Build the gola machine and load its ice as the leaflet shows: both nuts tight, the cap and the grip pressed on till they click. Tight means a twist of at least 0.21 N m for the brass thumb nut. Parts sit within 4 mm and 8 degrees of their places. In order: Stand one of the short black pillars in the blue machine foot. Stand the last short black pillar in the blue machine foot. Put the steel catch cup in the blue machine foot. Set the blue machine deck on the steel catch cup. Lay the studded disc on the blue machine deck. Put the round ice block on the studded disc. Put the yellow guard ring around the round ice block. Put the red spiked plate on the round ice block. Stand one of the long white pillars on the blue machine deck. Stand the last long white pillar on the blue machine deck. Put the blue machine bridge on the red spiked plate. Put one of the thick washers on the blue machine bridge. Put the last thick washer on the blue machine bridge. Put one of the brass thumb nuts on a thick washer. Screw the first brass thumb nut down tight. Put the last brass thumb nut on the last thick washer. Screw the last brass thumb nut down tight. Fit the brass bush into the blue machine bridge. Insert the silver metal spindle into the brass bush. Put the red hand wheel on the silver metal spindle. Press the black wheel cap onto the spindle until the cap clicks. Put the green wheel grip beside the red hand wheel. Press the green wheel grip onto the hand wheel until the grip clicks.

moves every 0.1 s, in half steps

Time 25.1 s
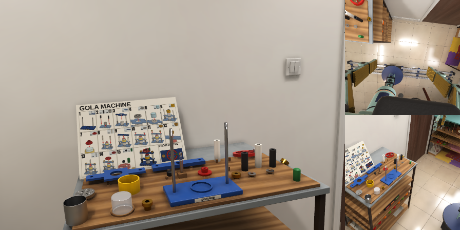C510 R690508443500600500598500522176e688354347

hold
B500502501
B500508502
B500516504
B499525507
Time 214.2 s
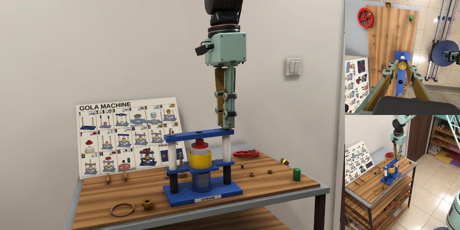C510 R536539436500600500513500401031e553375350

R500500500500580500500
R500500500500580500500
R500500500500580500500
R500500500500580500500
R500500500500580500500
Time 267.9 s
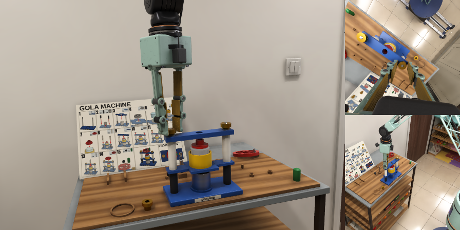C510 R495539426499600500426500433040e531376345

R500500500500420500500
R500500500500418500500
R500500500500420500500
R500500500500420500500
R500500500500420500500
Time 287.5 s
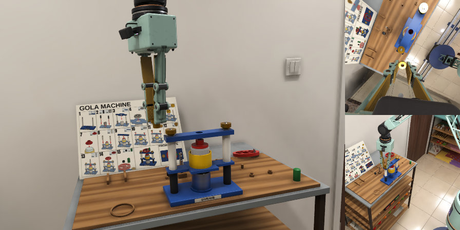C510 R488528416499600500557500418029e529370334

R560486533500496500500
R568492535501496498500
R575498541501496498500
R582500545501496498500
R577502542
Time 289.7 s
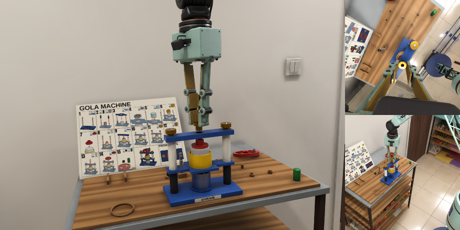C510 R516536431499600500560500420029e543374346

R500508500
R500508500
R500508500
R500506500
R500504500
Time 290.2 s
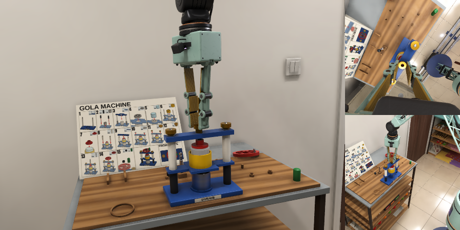C510 R516538431499600500560500420029e543375347

R500504500
R500506500
R500510500
R501510498
R500508500
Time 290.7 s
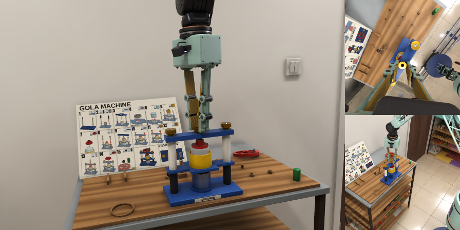C510 R516540431499600500560500420029e542375348

R500508500
R500506500
hold
hold
R500502500500500500513
hold
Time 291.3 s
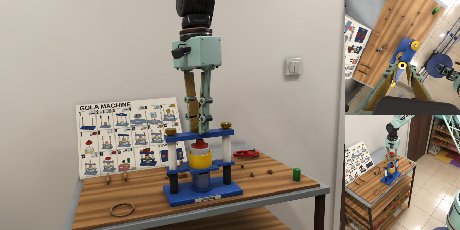C510 R516541431499600500560500420029e542376348

hold
hold
hold
hold
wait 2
R500484500500500500486
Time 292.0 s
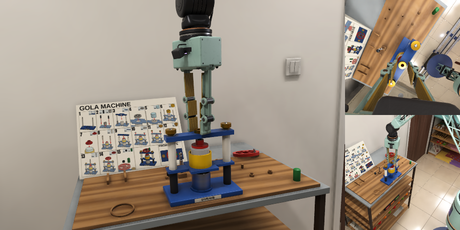C510 R516541431500600500560500420042e542376348

R499470502
R494460511500502500500
R488466523500506500500
R479480543500510500500
R472494560500514500500
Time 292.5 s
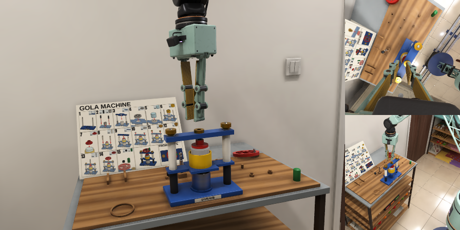C510 R513533437499600500556500417028e542375347

R465512572500518500500
R462522573500520500500
R465530568502520501500
R470536559502518501500
R476546548504518502500
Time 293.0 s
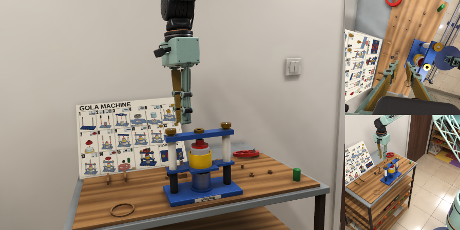C510 R504539455500600498541498409028e536389361

R480554541504516502500
R484564533504516500500
R489570524504518500500
R492568514504516502500
R495560509504510502500
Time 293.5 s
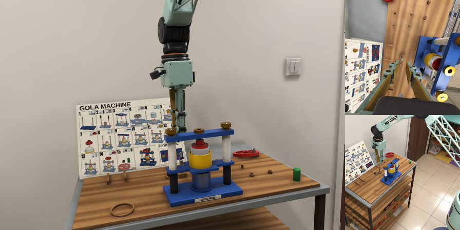C510 R501556462500600498526498404028e532402372

R498544504
R499526502504502502500
R501510498
hold
R500500500
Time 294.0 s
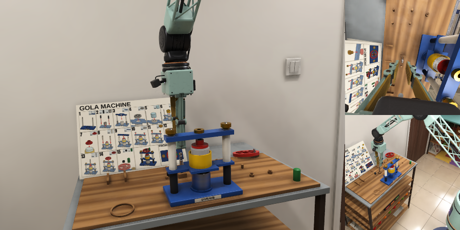C510 R501561462499600500525500403028e531404374

hold
hold
R502516501
R502534501
R501548503
R500548500501500498500
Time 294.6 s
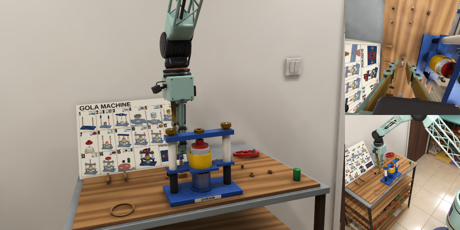C510 R501568462499600500525500403028e531408376

R500536500
R500524500
R500510500
hold
hold
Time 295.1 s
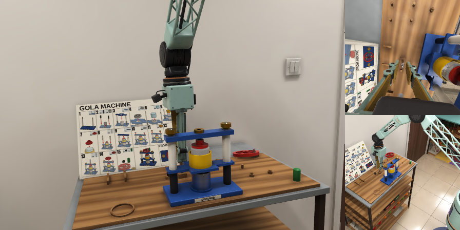C510 R501573462500600500525500403028e530411378

R500500500500500500472
hold
hold
hold
hold
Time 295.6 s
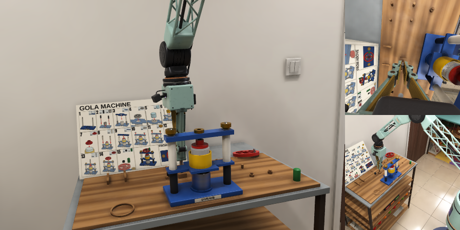C510 R501573462500600500525500403007e530411378

hold
hold
hold
R500484500
R501464498
R502434496
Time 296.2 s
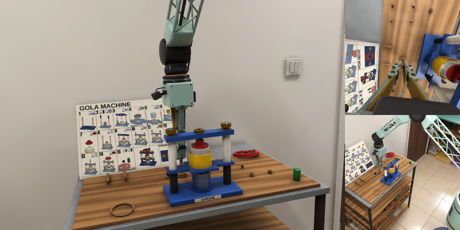C510 R501571462500600500525500403007e530409376

R503416495
R507410488
R510414482
R512420474
R515422469
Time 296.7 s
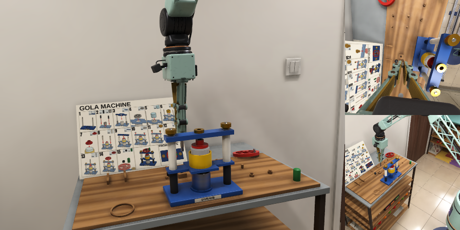C510 R503547458500600501525501403007e534394366

R518426462
R520426454
R525422441
R529422434
R531428435
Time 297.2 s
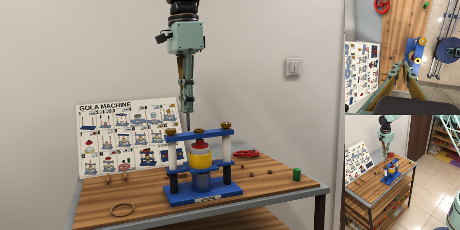C510 R509527444499600502525502403007e540377349

R528438440
R523456449
R519476458
R514506471
R507526483
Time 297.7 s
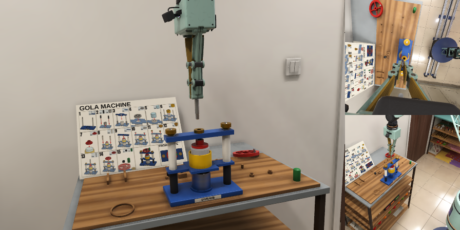C510 R515517432500600501525501403007e545367337

R501530494
R501522498
R500510500
hold
hold
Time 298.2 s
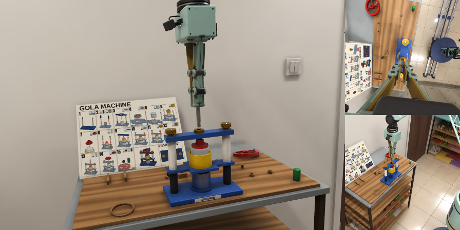C510 R515522431500600500525500403007e545369339

hold
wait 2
R501504498
R501508498
R500510500
R500510500
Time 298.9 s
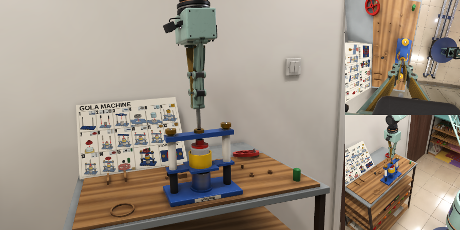C510 R515524431500600500525500403007e544369340

R500510500
R500508500
R500504500
hold
hold
R500512500
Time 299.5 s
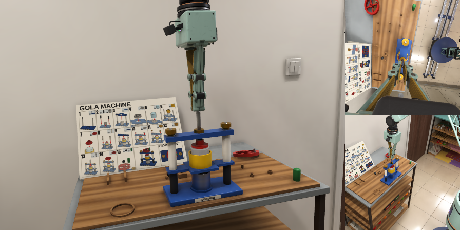C510 R515525431500600500525500403007e544370341

R500524500
R500526500
R501518498
hold
R500502500
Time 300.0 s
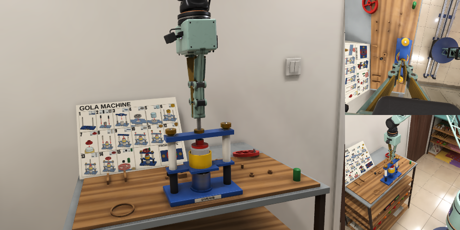C510 R515531430500600500525500403007e543372343

hold
hold
hold
R500504500
R500510500
R500512500
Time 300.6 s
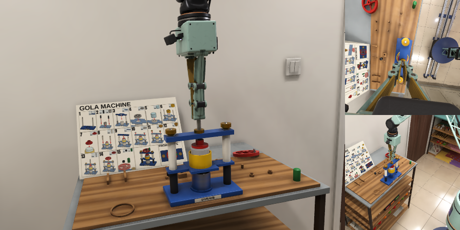C510 R515532430500600500525500403007e543372343

R500512500
R500510500
R500510500
R500510500
R500510500
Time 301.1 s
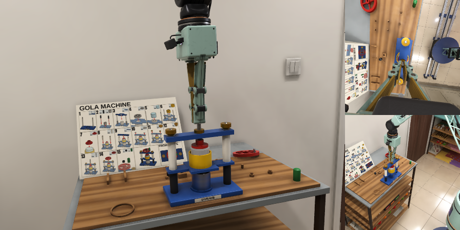C510 R515535431500600500525500403007e543373345

R500508500
hold
hold
R500500500500500500540
R500500500500500500540
R500500500500500500540
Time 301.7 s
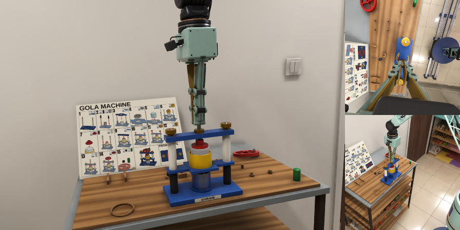C510 R515535431500600500525500403009e543374345

R500500500500500500540
R500500500500500500537
hold
hold
hold
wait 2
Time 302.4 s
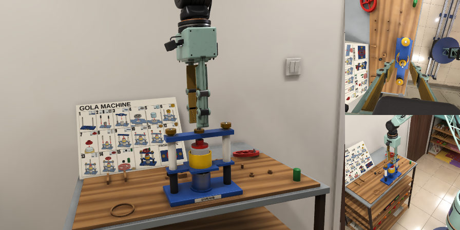C510 R515535431500600500525500403058e543374345

R500484500
R500466500500500500540
R502450501500500500540
R502448505500500500540
R507456515498500499540
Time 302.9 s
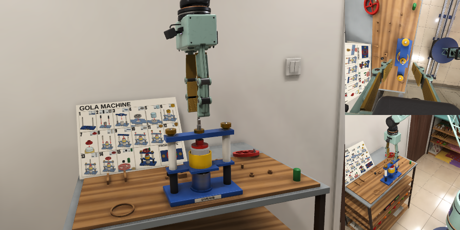C510 R516526431500600501525501403084e544370341

R517470523498500499540
R525490541497500501530
R535506553496498500500
R542522569
R547536576496498498500
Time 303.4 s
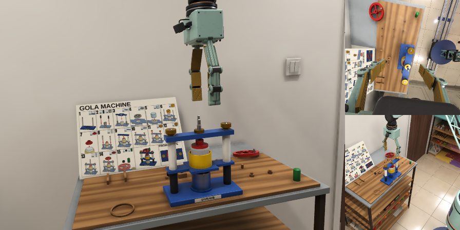C510 R523524443500600498526498403128e548375349

R554546584495496497500
R560556594495496497500
R563560598495496497500
R563560598496496498500
R561560597496494498500
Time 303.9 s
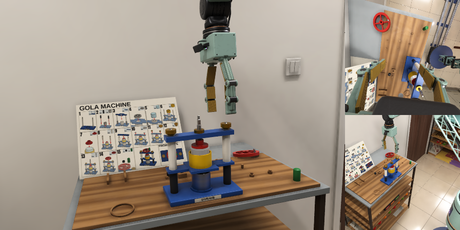C510 R539537467502599490530490405128e554397373

R563560598496494498500
R561560597499496497500
R560560594499496497500
R555554587499496497500
R551552582499496497500
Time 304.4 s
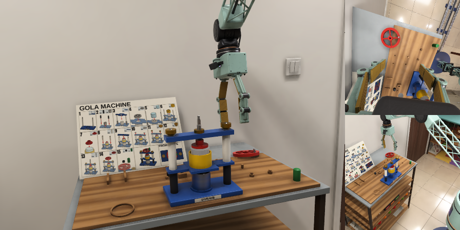C510 R555552491503599483534483407128e562428395

R547548573499496497500
R541546563
R536546556501498498500
R529544548501498498500
R524550543501498498500
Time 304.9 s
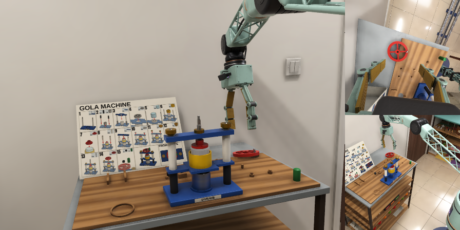C510 R566563508504598480536480409128e567460408

R520550534499498497500
R516550529
R511554522
R506538510
R502524505
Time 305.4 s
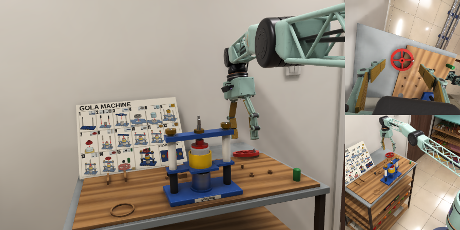C510 R570575514505598480537479409128e569489413

R499512502
hold
hold
hold
hold
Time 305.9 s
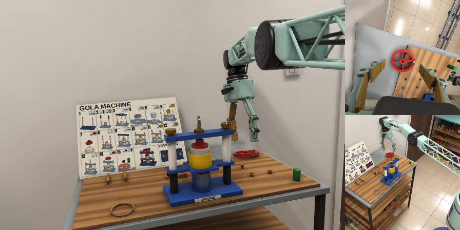C510 R570577514505598480536480409128e569490413

R503516499
R505532496
R505546491
R504546493502500501500
R503534495
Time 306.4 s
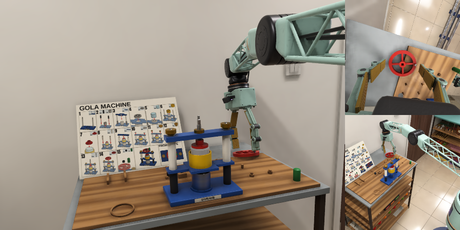C510 R571585512505598480537479409128e569487412

R501520498
R500508500
hold
hold
R500498500500500500473
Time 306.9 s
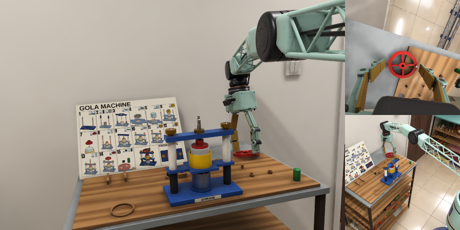C510 R571588512505598480537480409128e569485412

R500500500
hold
hold
hold
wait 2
R500500500500500500490
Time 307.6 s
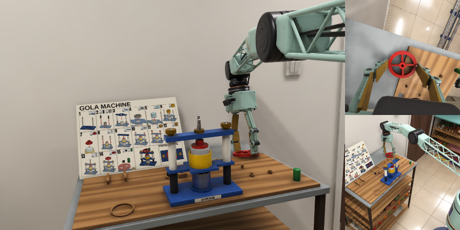C510 R571588512505598480537480409108e569485412

hold
hold
hold
hold
R500484500
R499466497500498500500
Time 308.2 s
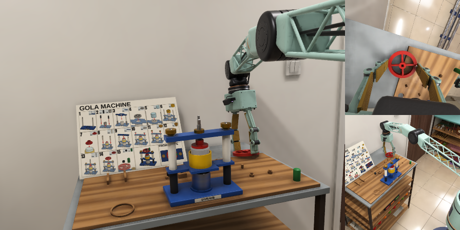C510 R571586512505598480537480409108e569484412

R492444489502496501500
R485434481502492501500
R480432471502488501500
R474438463501484503500
R469440453501478503500
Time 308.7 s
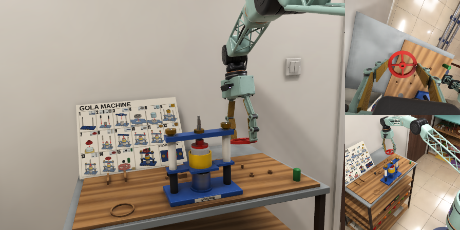C510 R566571504505598483547482414108e567458407

R465442447503474504500
R462442440503470504500
R455440432502466505500
R448436424500464504500
R445430417500462504500
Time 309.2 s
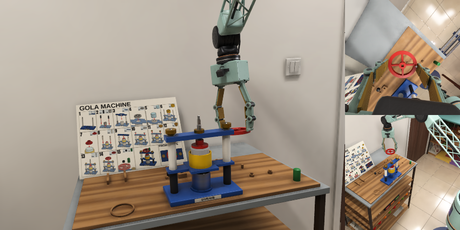C510 R554556487507599490572488432108e560423392

R443428412499460506500
R441428411499458506500
R441428411499458506500
R441428413499460506500
R439428412499460506500
